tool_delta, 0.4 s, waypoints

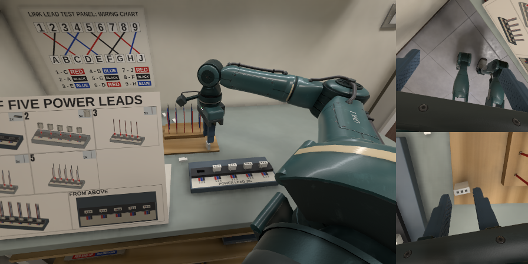R 35 340 462, 0 100 0, -29 0 96, 31. L -463 135 71, 0 100 0, 73 0 68, 110. Base. Head -43 35. Camera 404, 0 58 82, 100 0 0

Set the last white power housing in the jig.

R500500525500500500469 L500500500
